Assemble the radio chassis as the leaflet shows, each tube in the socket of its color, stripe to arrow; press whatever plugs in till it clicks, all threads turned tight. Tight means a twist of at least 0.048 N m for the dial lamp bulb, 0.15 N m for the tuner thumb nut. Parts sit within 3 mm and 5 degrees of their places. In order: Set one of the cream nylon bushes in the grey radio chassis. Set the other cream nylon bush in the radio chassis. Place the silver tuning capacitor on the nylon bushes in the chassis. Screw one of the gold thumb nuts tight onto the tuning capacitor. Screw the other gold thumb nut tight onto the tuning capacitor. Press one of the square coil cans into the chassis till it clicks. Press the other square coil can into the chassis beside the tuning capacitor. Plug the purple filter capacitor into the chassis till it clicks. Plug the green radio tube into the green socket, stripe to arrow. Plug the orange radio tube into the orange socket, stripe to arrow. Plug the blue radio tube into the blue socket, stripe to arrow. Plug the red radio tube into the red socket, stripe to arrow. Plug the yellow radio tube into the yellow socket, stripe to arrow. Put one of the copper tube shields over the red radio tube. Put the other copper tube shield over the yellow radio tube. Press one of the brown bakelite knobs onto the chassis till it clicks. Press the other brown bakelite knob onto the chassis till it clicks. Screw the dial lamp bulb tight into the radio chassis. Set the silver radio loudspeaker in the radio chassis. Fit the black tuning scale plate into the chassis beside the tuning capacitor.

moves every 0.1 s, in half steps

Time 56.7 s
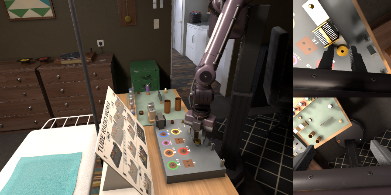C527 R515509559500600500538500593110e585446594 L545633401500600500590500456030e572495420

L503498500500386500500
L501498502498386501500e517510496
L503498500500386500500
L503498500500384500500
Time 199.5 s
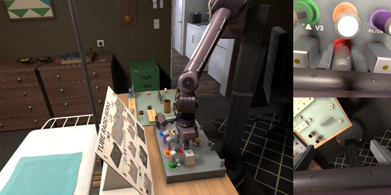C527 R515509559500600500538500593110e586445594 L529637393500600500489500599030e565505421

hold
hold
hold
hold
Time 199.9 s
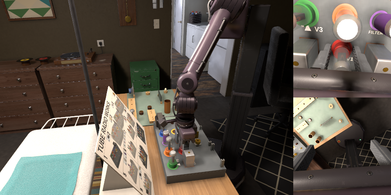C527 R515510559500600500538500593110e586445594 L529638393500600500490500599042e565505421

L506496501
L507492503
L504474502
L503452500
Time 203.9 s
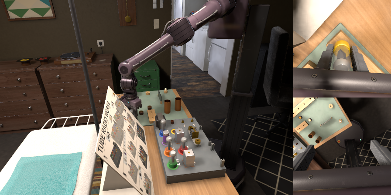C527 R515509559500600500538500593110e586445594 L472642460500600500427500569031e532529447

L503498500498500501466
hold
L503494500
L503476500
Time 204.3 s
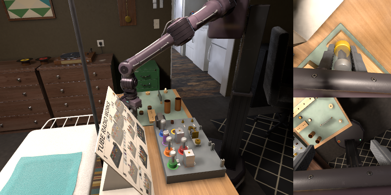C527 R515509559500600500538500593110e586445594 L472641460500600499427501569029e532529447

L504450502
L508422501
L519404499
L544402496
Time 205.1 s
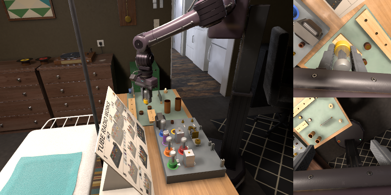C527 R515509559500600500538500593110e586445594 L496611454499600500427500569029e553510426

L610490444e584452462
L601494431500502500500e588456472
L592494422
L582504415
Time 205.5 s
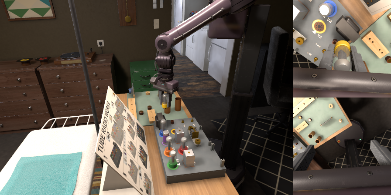C527 R515509559500600500538500593110e586445594 L517611438500600500428500569029e573499419

L567518418
L546540438
L527558461
L512558482
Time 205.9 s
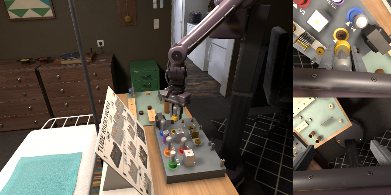C527 R515509559500600500538500593110e586445594 L526621426500600500428500569029e577495419

L504546495
L503526500
L504508502500500500500
hold
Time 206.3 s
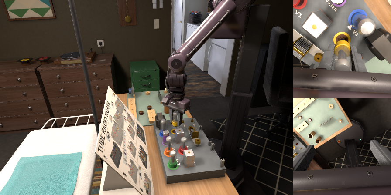C527 R515509559500600500538500593110e586445594 L525626426500600500428500569029e573498420

L504498502
hold
hold
hold
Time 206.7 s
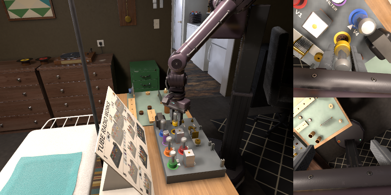C527 R515509559500600500538500593110e586445594 L526626426500600500428500569029e573498420

hold
L504512502
L504528502
L503530500
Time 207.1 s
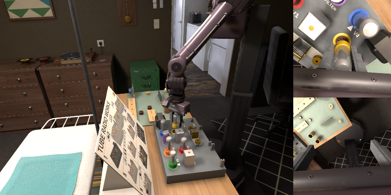C527 R515509559500600500538500593110e586445594 L526631426500600500428500569029e570499420

L503524500
L502518499
L503512500
L504504502
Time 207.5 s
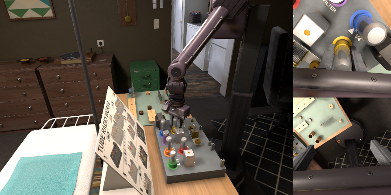C527 R515509559500600500538500593110e586445594 L526635426500600500428500569029e567502421

hold
hold
hold
L501506502
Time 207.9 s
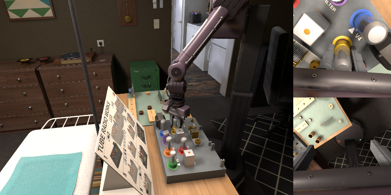C527 R515509559500600500538500593110e586445594 L526635426500600500428500569029e567502421

L501516502
L503520500
L503518500
L503522500
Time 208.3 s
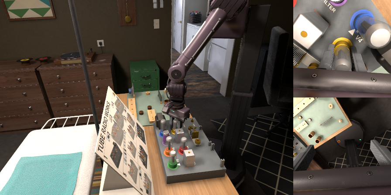C527 R516509560500600500538500593110e586445594 L526637426500600500428500569029e565503421

L503526500
L503528500
L503526500
L503516500
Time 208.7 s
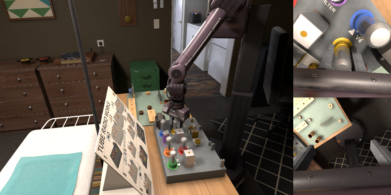C527 R516510560500600500538500593110e585446593 L526637426499600500428500569029e565504421

L503504500
L503500500
L503496500
hold
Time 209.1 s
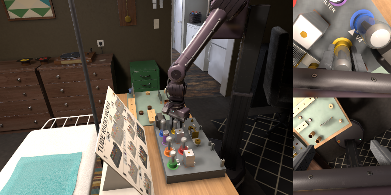C527 R515510559500600500538500593110e586446594 L526637426500600500428500570029e566503421

hold
hold
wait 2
L501498502
L501500502498500501513
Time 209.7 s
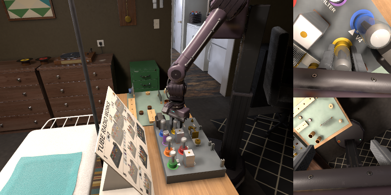C527 R515509559500600500538500593110e586445594 L526637426500600500428500569029e565503421

hold
L503502500500500500500
hold
hold
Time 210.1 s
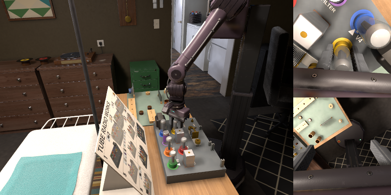C527 R515509559500600500538500593110e586445594 L526637426500600500428500570042e565503421

hold
L503494500500500500507
L504474502
L502452503
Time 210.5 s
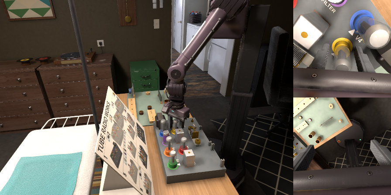C527 R515509559500600500538500593110e586445594 L525636426500600500428500570049e566502421

L504430502e543474491
L504416502e557470491
L502416503
L501428509500502500500
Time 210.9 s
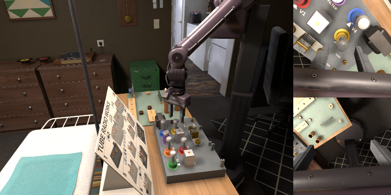C527 R516509559500600500538500593110e586445594 L526618426500600500428500570049e578495419

L499450533500510500500
L497472561500522500500
L496494591500536500500
L496510611500548500500
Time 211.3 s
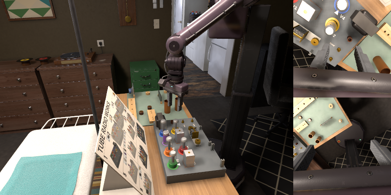C527 R515509559500600500538500593110e586445594 L525612438500600500441500581049e579494419

L496518618500554500500
L495522621500558500500
L497524620500558500500
L496524616500554500500
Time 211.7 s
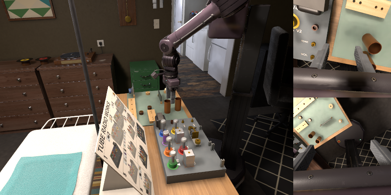C527 R515509559500600500538500593110e586445594 L523617465500600500480500598049e564503421

L497528606500544500500
L498530590500532500500
L501532556500518500500
L502532523500508500500
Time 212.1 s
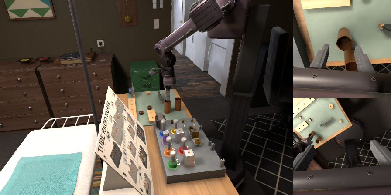C527 R515510559500600500538500593110e586445594 L522624484500600500506500600049e550514428

L503518508
L503504500
hold
hold
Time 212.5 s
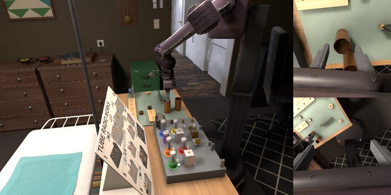C527 R515509559500600500538500593110e586445594 L522626484500600500507500600049e549515429

L502512503
L502526503
L503530500
L502526499
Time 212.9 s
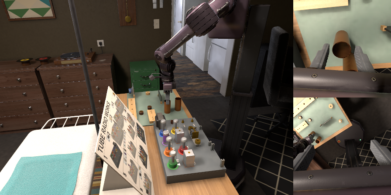C527 R515509559500600500538500593110e586445594 L522631485500600500507500600049e547517430

L504520499
L504512502501500502485
L501506502
hold
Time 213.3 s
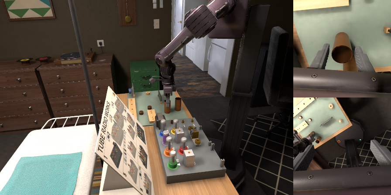C527 R515509559500600500538500593110e586445594 L522635484500600500507500600049e547519431

hold
L504498502
hold
hold
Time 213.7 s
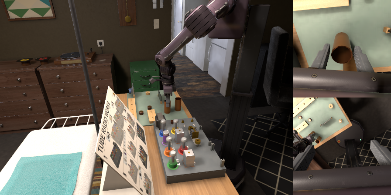C527 R515509559500600500538500593110e586445594 L522635484500600500507500600039e547519431

hold
L504494499
L510476493
L518456480
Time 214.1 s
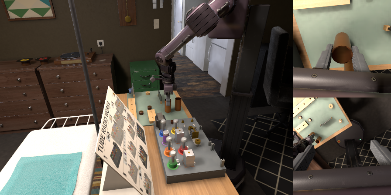C527 R515509559500600500538500593110e586445594 L523633484500600500507500600036e548517430

L538442453500498500500
L558438427500496500500
L566442406500496500500e600420461
L563450396500494500500e611420473
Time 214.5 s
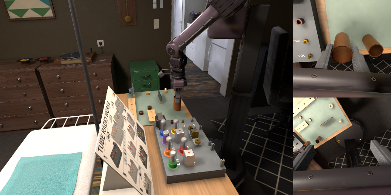C527 R515509559500600500538500593110e586445594 L535619466500600500504500600036e565502421

L554458390500492500500e607424488
L544462383499492498500e592428501
L526462378500492500500e580440509
L512462376500492500500e563454512
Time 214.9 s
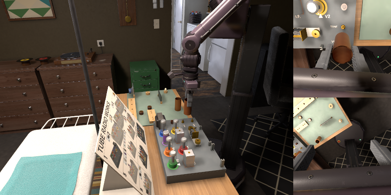C527 R515509559500600500538500593110e586445594 L542610439500600500498500600036e587486421

L500464372500492500500e540470511
L488464373498492501500e517484507
L473466376498492501500e496496501
L463468382500494500500e475506496
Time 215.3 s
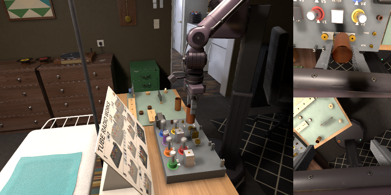C527 R515509559500600500538500593110e585445594 L538603411500600500492500600036e593481422

L455474395500496500500e461516493
L455482412497496500500
L468500442
L484514470
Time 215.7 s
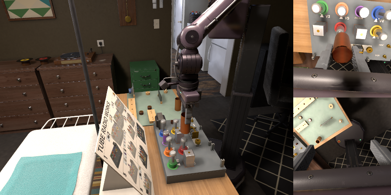C527 R515510559500600500538500593110e586446594 L529601394500600500490500600036e584484421

L495514489
L502508499
L506502501
hold
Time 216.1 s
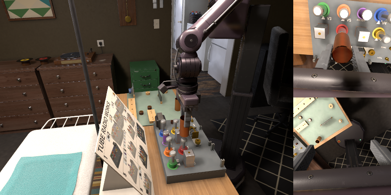C527 R515509559500600500538500593110e586445594 L529603393500600500490500600036e582486421

hold
hold
hold
L504520502
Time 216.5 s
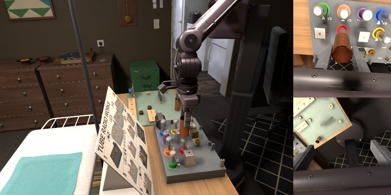C527 R515509559500600500538500593110e586445594 L529604393500600500490500600036e582486421

L504542502
L501554502
L503556500
L501552502
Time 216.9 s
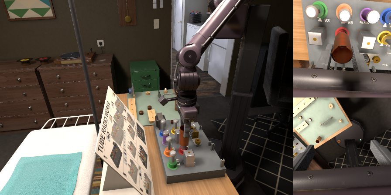C527 R515509559500600500538500593110e586445594 L529616393500600500490500600036e577492420

L501540502
L504530502
L504524502
L504522502
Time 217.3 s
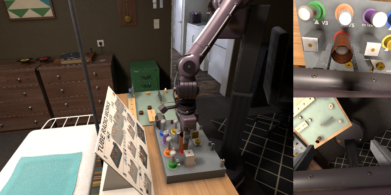C527 R515509559500600500538500593110e586445594 L529623393500600500490500600036e573496420

L503520500
L503512500
hold
hold
L503500500500500500510
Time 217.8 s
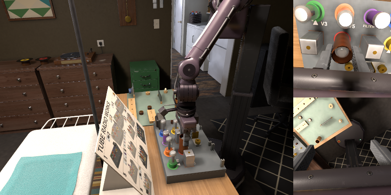C527 R515509559500600500538500593110e586445594 L529626393500600500490500600036e571497420

hold
hold
hold
L504498502
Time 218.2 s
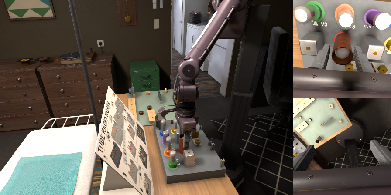C527 R515510559500600500538500593110e586446594 L529626393500600500490500600046e571497420

hold
L504484502
L503460500
L502440503500500500503
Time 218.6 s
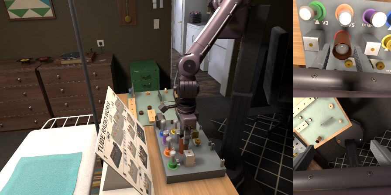C527 R515509559500600500538500593110e586445594 L529620393500600499490501599046e573495420

L503430508
L505440528
L510458562
L511480595502504499500e532490500
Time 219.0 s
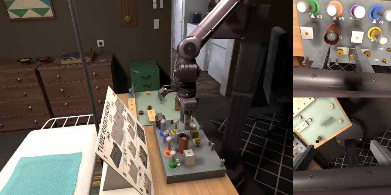C527 R515509559500600500538500593110e586445594 L530609403500600499490501600046e581487420

L513500618500506500500e519498499
L516512629500506500500e502504499
L517516630502508499500
L515518632503508500500
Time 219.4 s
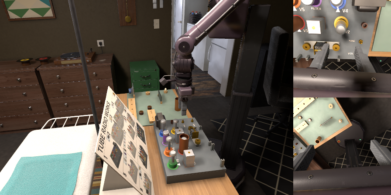C527 R515509559500600500538500593110e586445594 L533612431500600500496500600049e583488420

L515518632501508502500
L515518632500508500500
L515518632500508500500
L517518630500508500500
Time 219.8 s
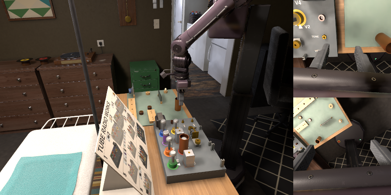C527 R515509559500600500538500593110e586445594 L535617460500600500502500600049e574494420

L517518630500506500500
L515520624500506500500
L512522614500506500500
L510526586
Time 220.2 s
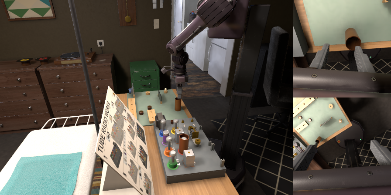C527 R515509559500600500538500593110e586445594 L538622486500600499507501600049e556509425

L508532549
L506528518
L505512504
hold
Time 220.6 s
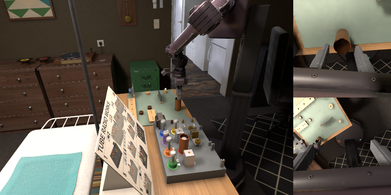C527 R515509559500600500538500593110e586445594 L538626490500600499506501600049e550516428

L503498500
hold
hold
hold
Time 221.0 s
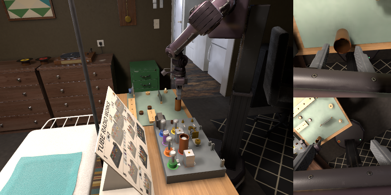C527 R515509559500600500538500593110e586445594 L539626490500600500506500600049e550516428

L500500500
hold
hold
hold
hold
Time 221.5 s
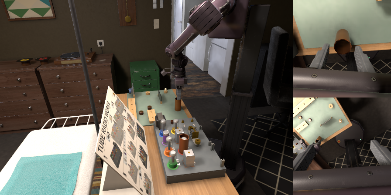C527 R515509559500600500538500593110e586445594 L538626490500600500506500600049e550516428

L504512502
L504526502
L504530502
L503526500
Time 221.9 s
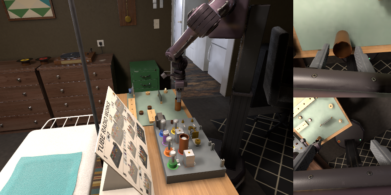C527 R515509559500600500538500593110e586445594 L538631490500600499506501600049e548518430

L501520502
L501514502501502502485
L504506502
L504500502500500500500
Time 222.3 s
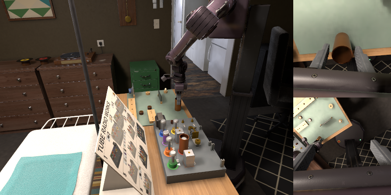C527 R515509559500600500538500593110e586445594 L538635490500600500507500600049e548520430

L503498500
hold
hold
L502494499
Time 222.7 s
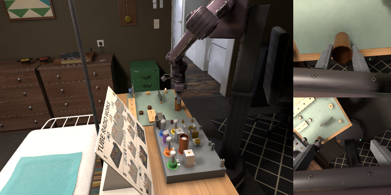C527 R515509559500600500538500593110e586445594 L538635490500600500507500600036e548520430

L500476490
L498454477500498500500
L492438447500496500500
L487430416500494500500
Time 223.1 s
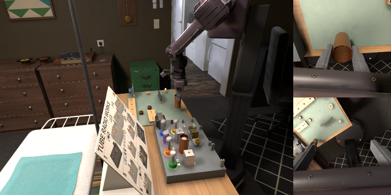C527 R515510559500600500538500593110e586445594 L536624481500600500505500600036e554512426

L483430397500492500500e589420463
L482434388500490500500e595430474
L479438387500490500500e592442484
L479440385500490500500
